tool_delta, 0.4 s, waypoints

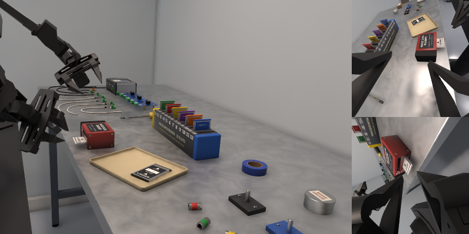R -274 266 780, 29 58 76, -18 82 -55, 25. L -261 182 1019, 63 51 -59, -77 49 -40, 66. Camera 326, 2 25 97, 100 -6 0

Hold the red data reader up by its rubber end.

R495491565499499501500 L500500500
